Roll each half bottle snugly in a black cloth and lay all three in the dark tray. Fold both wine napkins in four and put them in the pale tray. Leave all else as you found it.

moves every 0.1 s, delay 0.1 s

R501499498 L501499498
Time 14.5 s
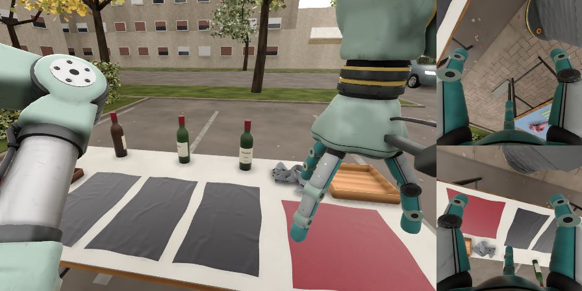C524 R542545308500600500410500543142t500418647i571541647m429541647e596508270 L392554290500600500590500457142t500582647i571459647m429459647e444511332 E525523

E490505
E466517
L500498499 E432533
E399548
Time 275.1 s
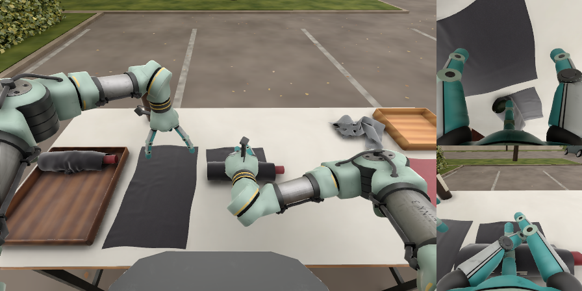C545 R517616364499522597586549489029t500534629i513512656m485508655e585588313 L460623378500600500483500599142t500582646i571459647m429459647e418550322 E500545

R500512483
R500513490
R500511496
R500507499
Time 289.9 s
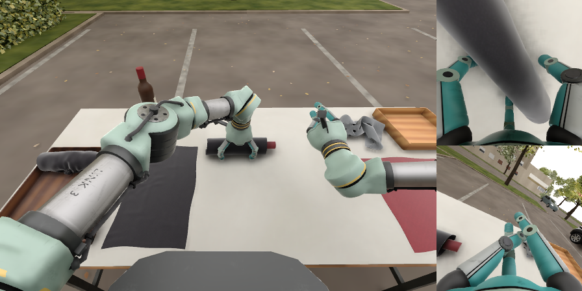C545 R573591378500500600600501500030t500534629i513512656m485508656e627557290 L518637384499598520499479598108t500562647i554469647m446469647e470563323 E500545

Lt500499500i497502500m503502500
Li502499500m498498500
hold
Lt500495500i494504500m506504500
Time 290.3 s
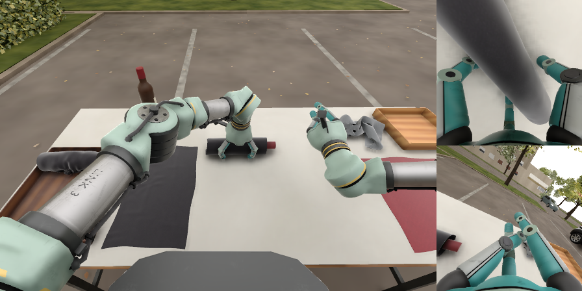C545 R573591378500500600600501500030t500534629i513512656m485508656e627557290 L518637384499598521499479598102t500561647i551471647m450471647e469563323 E500545

Lt500487500i490506500m510506500
Li490506500m510506500
Lt500491500i490506500m510506500
Li490506500m510506500
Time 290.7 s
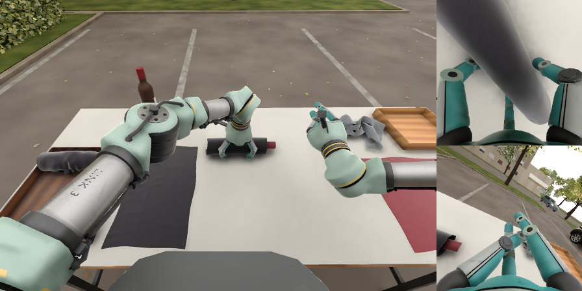C545 R573591378500500600600501500030t500534629i513512656m485508656e627557290 L518637384499598521498479598082t500550647i543475647m458476647e469563323 E500545

L499498498t500496500i490506500m510506500
Lt500489500i490506500m509506500
Lt500500499i496504499m504504499
Li499503499m504505499
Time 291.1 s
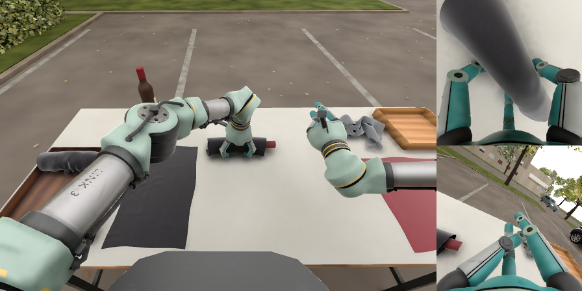C545 R573591378500500600600501500030t500534629i513512656m485508656e627557290 L518637384499598521498479598071t500550647i534477647m467478647e470563323 E500545

Lt500494499i493507498m507507498
Lt500486499i486510496m514510496
Lt500479497i479514492m520513492
Li482513493
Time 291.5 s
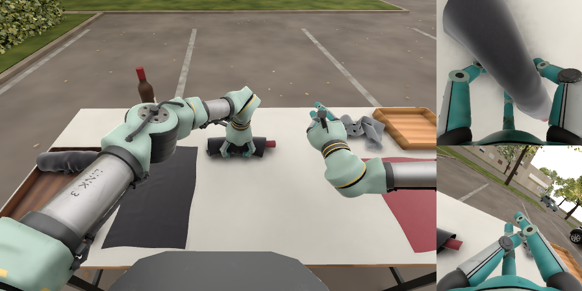C545 R573591378500500600600501500030t500534629i513512656m485508656e627557290 L518637384499598520499480598064t500551647i529479646m473480646e470563323 E500545

Lt500479497i485513494m514513494
Lt500478497i489513495
Lm510514495
hold
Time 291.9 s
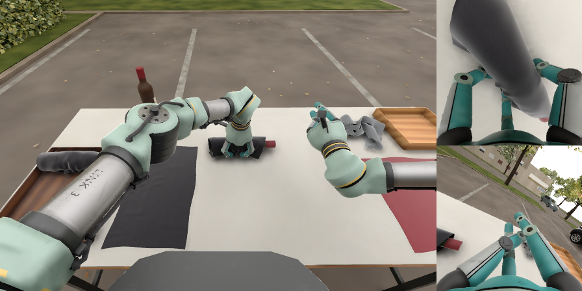C545 R573591378500500600600501500030t500534629i513512656m485508656e627557290 L518637384499598520499480598055t500551646i521480644m480480644e470563323 E500545

Li491514495
hold
Lt500478496
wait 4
L498495497
L498494497
hold
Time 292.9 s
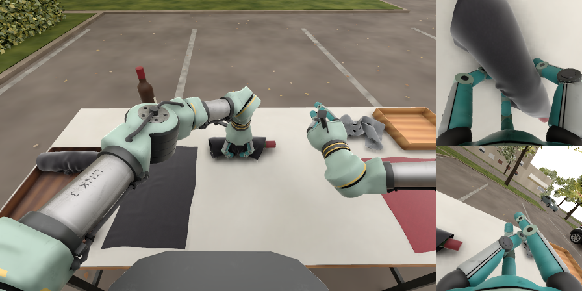C545 R573591378500500600600501500030t500534629i513512656m485508656e627557290 L518637384499598520498480598054t500550646i519479644m482480644e469563323 E500545

L499495498
hold
hold
hold
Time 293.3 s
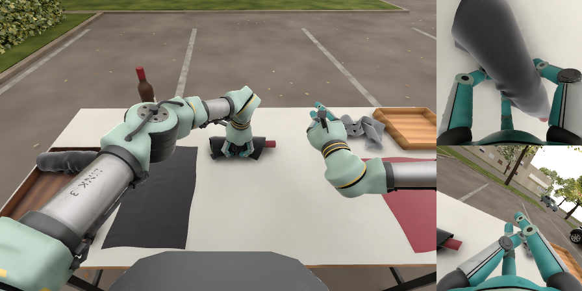C545 R573591378500500600600501500030t500534629i513512656m485508656e627557290 L518637384499598520499480598054t500550646i519480644m482480644e469563323 E500545

L498491497
L498485497
L498477497
L498470495t500478497
L497464494501500499500
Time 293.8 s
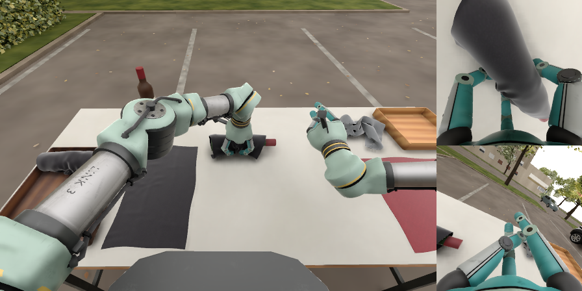C545 R573591378500500600600500500030t500534629i513512656m485508656e627557290 L518633384499598520498480598053t500550646i519480644m483480644e467558324 E500545

L494463491
L487463488502500500500m508515495
L481465484502500500500i492514495
L473466481502500500500
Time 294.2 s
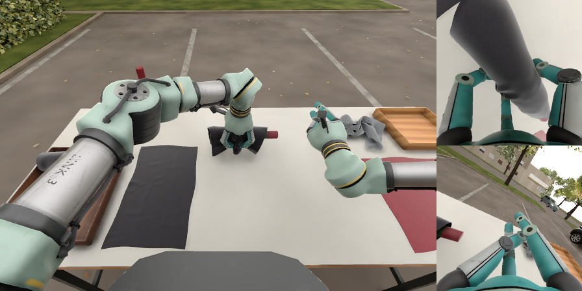C545 R573591378500500600600501500030t500534629i513512656m485508656e627557290 L516620381499598522498478598053t500550647i518480644m483480644e458549326 E500545

L468469479
L465472478501500499500
L464477478501500499500t500477496
L464482479502500500500
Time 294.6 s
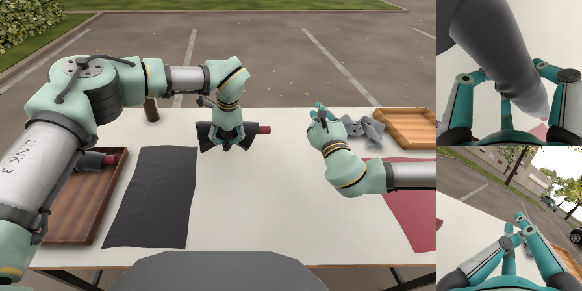C545 R573591378500500600600500500030t500534629i513512656m485508656e627557290 L505611374500597524498476597053t500550647i518479644m483480644e441540326 E500545

L465487481
L466490482501500500500
L466492483
L466492484501501500500
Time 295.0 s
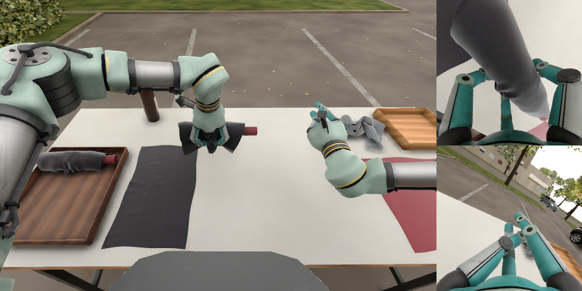C545 R573591378500500600600501500030t500534629i513512656m485508656e627557290 L492607368500597525498475597053t500550647i517479644m483480644e427537323 E500545

L465493484
L464493484501500500500
L463493484501500500500
L462494484502500500500
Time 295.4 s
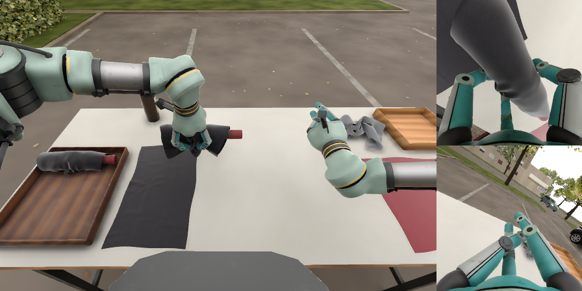C545 R573591378500500600600500500030t500534629i513512656m485508656e628557290 L480606363500596526499474596053t500550647i517479644m483480644e414535319 E500545

L461494484
L460495484
L459495485501501500500
L459496485
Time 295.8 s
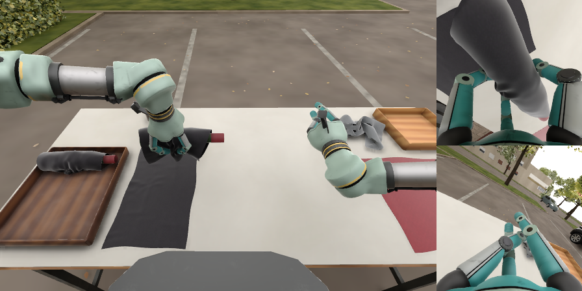C545 R573591378500500600600500500030t500534629i513512656m485508656e628557290 L466605357500596528499472596053t500550647i517479644m483480644e400535312 E500545

L459496486501500500500
L462496487501500500500
L467496489
L475496492
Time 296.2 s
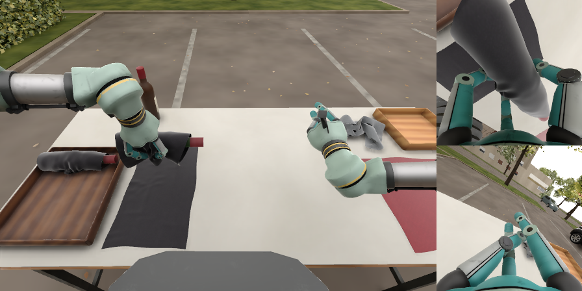C545 R573591378500500600600500500030t500534629i513512656m485508656e628557290 L451604353501596529500471596053t500550647i517479644m483480644e388536303 E500545

L482496494501500500500
L490497496
hold
hold
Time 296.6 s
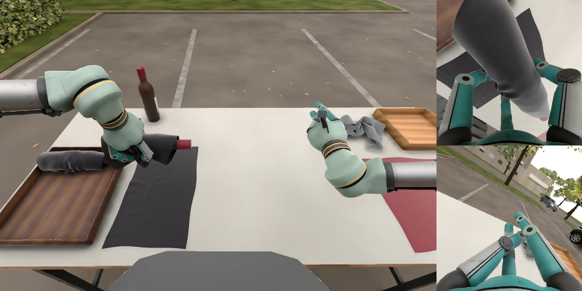C545 R573591379500500600600500500030t500534629i513512656m485508656e628557290 L445604352501596529500471596053t500550647i517479644m483480644e384536300 E500545

hold
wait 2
L501497499
L501498500
L501498500501500500500
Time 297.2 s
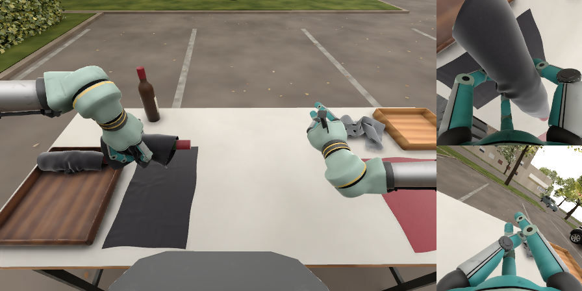C545 R573591378500500600600500500030t500534629i513512656m485508656e628557290 L445605352501596529500471596053t500550647i517479644m483480644e384536300 E500545

hold
hold
hold
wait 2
B500502500
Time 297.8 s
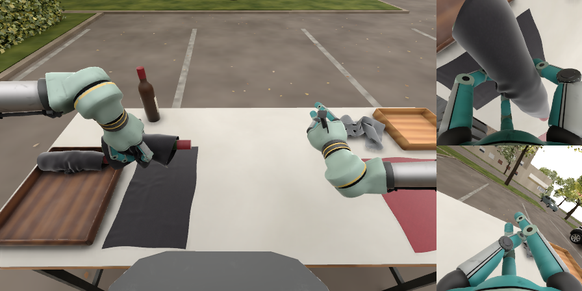C545 R573591378500500600600500500030t500534629i513512656m485508656e628557290 L445605352501595530500470595053t500550647i517479644m483480644e384536300 E500545

B500504500
B500506500
L499497498 B500507500
B500508500
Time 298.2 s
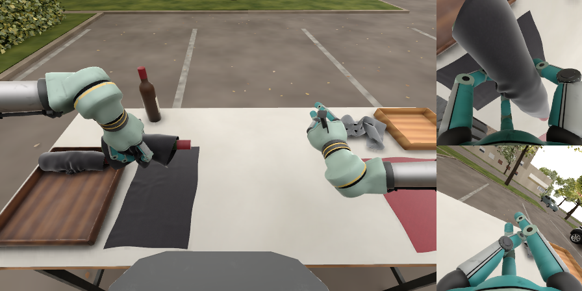C545 R573591378500500600600500500030t500534629i513512656m485508656e628557290 L445605352501595530500470595053t500550647i517479644m483480644e384536300 E500545

B500509500
B500509500
B500510500
B500510500
